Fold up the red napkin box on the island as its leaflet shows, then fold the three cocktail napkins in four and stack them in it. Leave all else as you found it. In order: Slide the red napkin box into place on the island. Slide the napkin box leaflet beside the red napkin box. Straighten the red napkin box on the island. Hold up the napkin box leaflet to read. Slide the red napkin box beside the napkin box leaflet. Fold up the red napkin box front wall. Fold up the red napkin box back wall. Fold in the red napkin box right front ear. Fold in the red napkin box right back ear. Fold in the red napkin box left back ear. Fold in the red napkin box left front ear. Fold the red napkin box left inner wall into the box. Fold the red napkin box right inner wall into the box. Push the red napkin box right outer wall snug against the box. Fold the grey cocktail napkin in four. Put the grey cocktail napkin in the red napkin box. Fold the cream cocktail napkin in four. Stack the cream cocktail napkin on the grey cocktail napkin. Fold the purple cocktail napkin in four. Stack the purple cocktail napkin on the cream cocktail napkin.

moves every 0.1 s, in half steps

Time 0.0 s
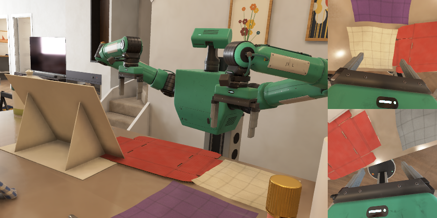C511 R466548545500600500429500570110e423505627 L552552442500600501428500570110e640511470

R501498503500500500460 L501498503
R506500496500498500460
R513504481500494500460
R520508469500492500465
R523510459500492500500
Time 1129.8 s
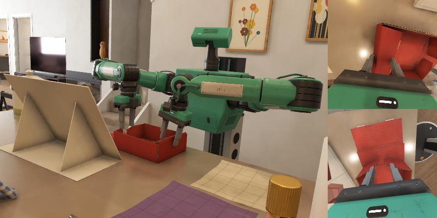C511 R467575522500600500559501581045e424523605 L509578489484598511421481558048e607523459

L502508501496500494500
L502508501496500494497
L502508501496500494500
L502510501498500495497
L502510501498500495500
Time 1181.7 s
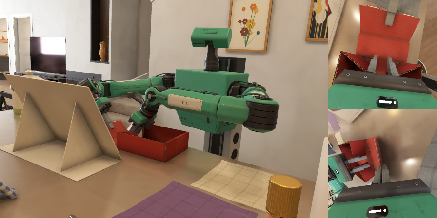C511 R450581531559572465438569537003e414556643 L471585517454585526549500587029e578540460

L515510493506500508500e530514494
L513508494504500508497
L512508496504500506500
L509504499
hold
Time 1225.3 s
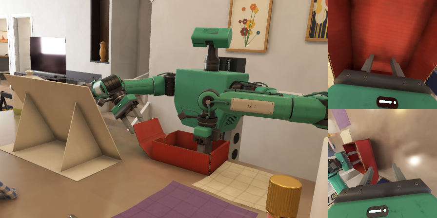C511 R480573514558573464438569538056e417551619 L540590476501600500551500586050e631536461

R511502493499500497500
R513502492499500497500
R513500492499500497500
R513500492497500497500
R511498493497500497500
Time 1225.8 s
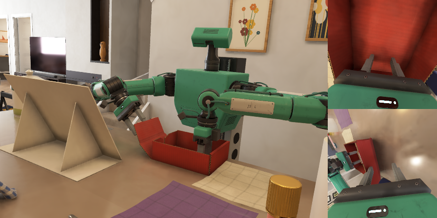C511 R483574512560571463440571537056e418553617 L540590476501600500551500586050e631536462

R513498494497500497500
R513496492498500495500
R513496492498500495500
R514496490498500495503
R516498491498500495500
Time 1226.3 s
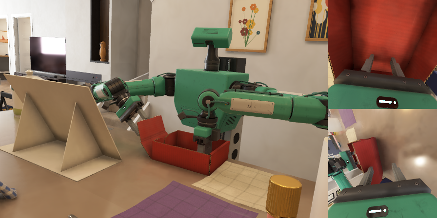C511 R487573509563567462442574535057e419555615 L540590476501600500551500586050e631536462

R515498493498500495500
R513498492496500494500
R514496490496500494500
R516498491496500494500
R516500491496500494500
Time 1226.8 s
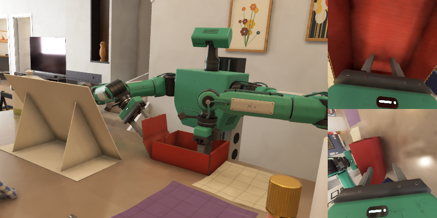C511 R491573507566563459446578533059e420557613 L540590476501600500551500586050e631536462

R516500491496500494500
R516498491496500494500
R517500489498500495500
R517502489
R516502491
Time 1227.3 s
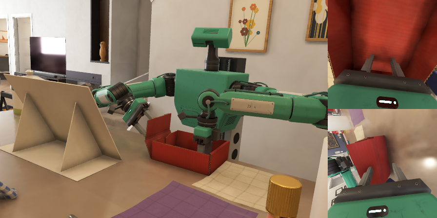C511 R495573504569558458450581531059e421560611 L540590476501600500551500586050e631536462

R516500491
R516500491
R516502491500500500497
R516502491501500503500
R514502490
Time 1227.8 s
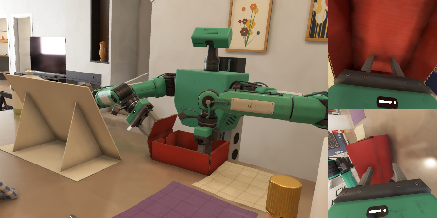C511 R499573502569559458450581531059e423560607 L540590476501600500551500586050e631536462

R513502492502500505500
R513502492504500506500e504480482
R513502492504500506500
R513502492504500508500
R511502493505500510500
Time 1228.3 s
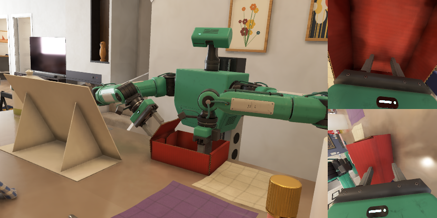C511 R502573500566563459446578533057e424556603 L540590476501600500551500586050e631536462

R510502495507500511500
R510502495507500511500
R510502495507500511500
R508504494508500513500
R508502496508500513500
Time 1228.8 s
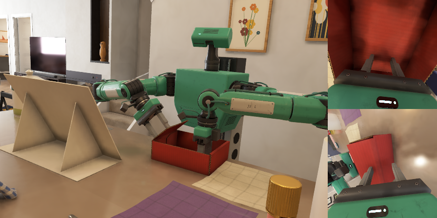C511 R505573498559572463439570538056e426549597 L540590476500600500551500586050e631536461

R508502496508500513500
R508500494508500513500
R510500495508500513500
R510502495510500514500
R510502497508500513500
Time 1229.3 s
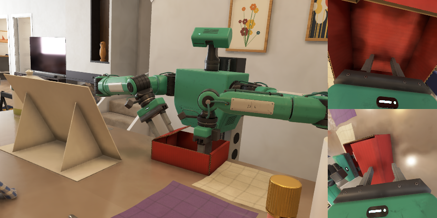C511 R506574497550581469431559543056e429542591 L540590476501600500551500586050e631536462

R508502496507500511500
R505502498506500508500
hold
hold
hold
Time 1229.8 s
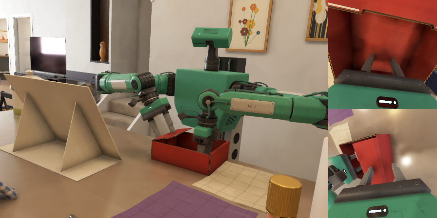C511 R507574497545585472428553544056e431538588 L540590476500600500551500586050e631536462

R502500501
R504500501502498501500
R504500499503498503500
R507500498504500506500
R508502496504500506500
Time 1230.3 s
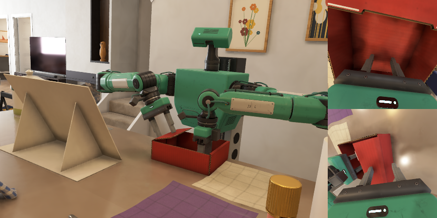C511 R508573497543587474426550545056e432537587 L540590476500600500551500586050e631536461

R510502497504500506500
R508502496506500508500
R508502496506500508500
R508504496506500508500
R507504498505500510500
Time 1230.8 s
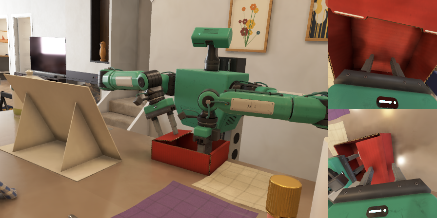C511 R509574496536590478423543548056e435534583 L540590476500600500551500586050e631536461

R505504498507500511500
R505506498507500511500
R505506498507498511500
R504506499508498513500
R504506499508500513500
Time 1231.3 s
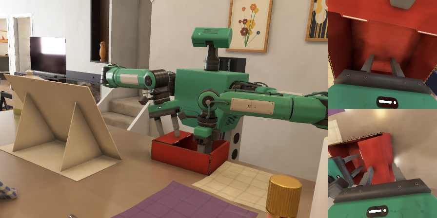C511 R510575495526595484419531549056e440529578 L540590476500600500551500586050e631536461

R503508499509500512500
R500506500509500510497
R500506500511500510500
R499508502512498508497
R499508502511498506500
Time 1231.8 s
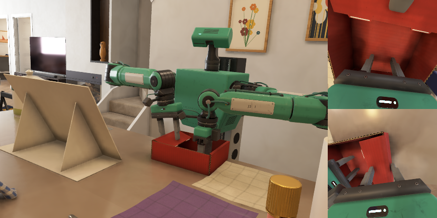C511 R511577495518598493416519551051e445526574 L540590476500600500551500586050e631536461

R499508502511498506500
R499508504509500503500
R499510504509500503496
R498510506510498501500
R501508504511498500497
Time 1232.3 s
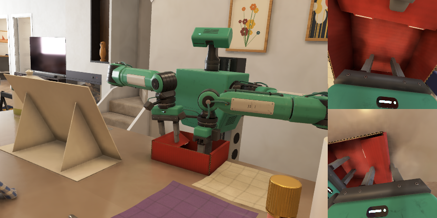C511 R510578496515599502415512552045e449526571 L540590476500600500551500586050e631536461

R501508504511500500500
R501510504511498500496
R500510506510498497500
R502512507510498495494
R500510506510500495500
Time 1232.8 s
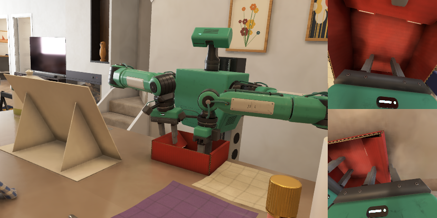C511 R510580496517598512415508552038e451527568 L540590476500600500551500586050e631536461

R502510505510500495495
R500510506510498495500
R502510507510498495495
R502510507510498495500
R502508507512498496495e509510493
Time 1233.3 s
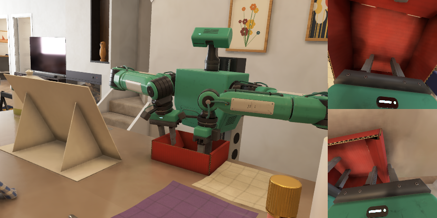C511 R509581498519596521415506552029e452530567 L540590476500600500551500586050e631536461

R502508507512500496500e509508493
R502508507512500496495e509510493
R502508507512500496500e512508490
R502506505512500496496e512510491
R502504507511498498500
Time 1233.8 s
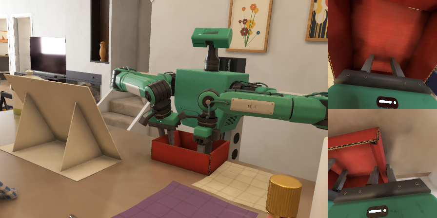C511 R509582498522592531415502552023e455531564 L540590476500600500551500586050e631536461

R502504507509498499500
R500504506506500500500
hold
hold
R501506504503500499496
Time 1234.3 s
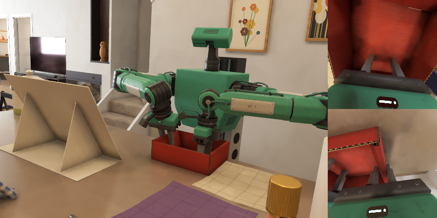C511 R509582499522591534415501552023e457531563 L540590476500600500551500586050e631536461

R501508504
R501508504503502499504
R499510504505502498500
R499510504505500498492
R498512506504500499500
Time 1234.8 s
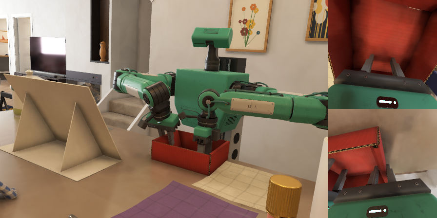C511 R509582499524590536415502552023e457532563 L540590476500600500551500586050e631536461

R498514506504500499490
R497514508507500498500
R497516508507500498500
R497518508507500498500
R497520509506500500500
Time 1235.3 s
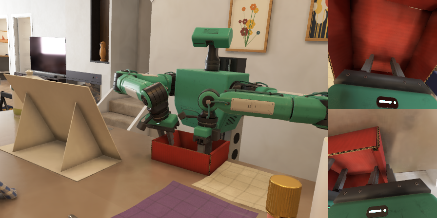C511 R509582499527588539415503552022e457533563 L540590476500600500551500586050e631536461

R497520509508500501500
R497522509508500501500
R497500501498500499500
hold
hold
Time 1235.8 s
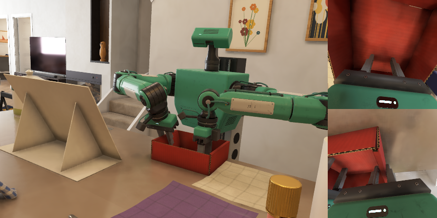C511 R509582499528588539415504552021e457534563 L540590476500600500551500586050e631536461

hold
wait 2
R502500501501500503510
R503500503501500504506
R506500506502502505500
R502502507506502508500
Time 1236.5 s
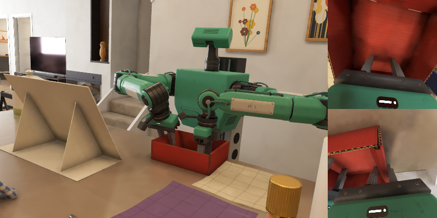C511 R510582499526588539415502553027e458533562 L540590476500600500551500586050e631536461

R500504506507500511506
R499506504508500513500
R499508504509500516506
R499510502511500517500e535488480
R497510501510500514503e531486484
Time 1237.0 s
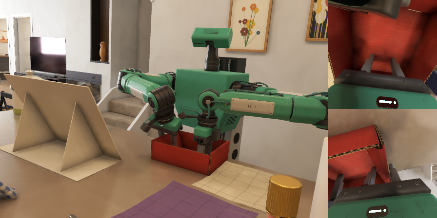C511 R509583500515587546416487552039e463531559 L540590476500600500551500586050e631536461

R497506501507500511500
R497506503506500508500
R499504504502500505500
R499502502501500503496
R497500503
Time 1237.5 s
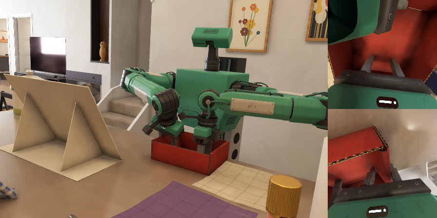C511 R509585500509586550417480552039e467530557 L540590476500600500551500586050e631536461

R495500502499500502495
R494500504
R494500504501500503491
R492500506
R492500506501500503490
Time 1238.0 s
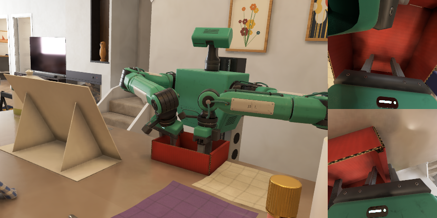C511 R509584500510587549417481552033e466530558 L540590476500600500551500586050e631536461

R492500506
R492500506502498505492
R489500507e508488496
R492500506502500505490e507486498
R489500507502500505490e505492498
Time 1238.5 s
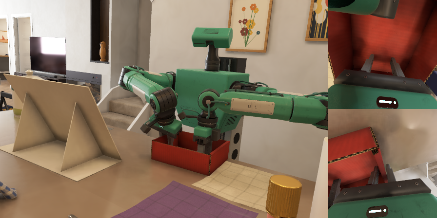C511 R508584501510587549417481552020e465528559 L540590476500600500551500586050e631536461

hold
R494500504
hold
hold
R495500502501500503509
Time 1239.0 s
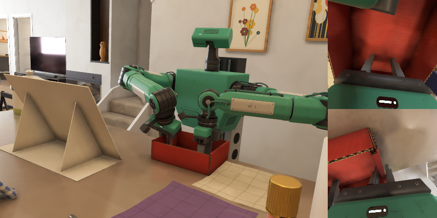C511 R507584501510587549417480552018e465528559 L540590476500600500551500586050e631536461

hold
hold
hold
hold
hold
R495506502
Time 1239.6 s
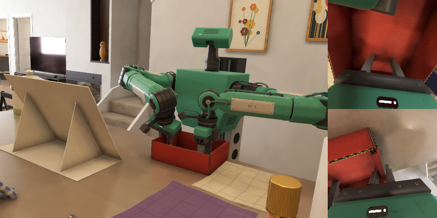C511 R507584501510587549417480552019e465528559 L540590476500600500551500586050e631536461

R495512502
R495516502
R496518505
R496516505
R496516505
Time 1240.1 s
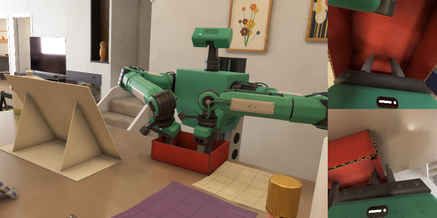C511 R507586501510587549417480552020e464529559 L540590476500600500551500586050e631536461

R497516503
R497516503
R497518503
R497518503
R496520505
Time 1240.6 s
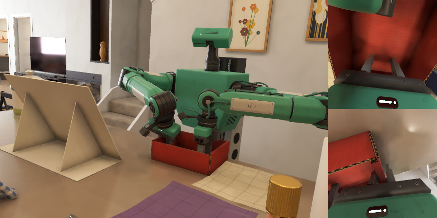C511 R507588501509588547417481552020e464529559 L540590476500600500551500586050e631536461

R496520505
R498520506
R498520506
R498522506
R498522506
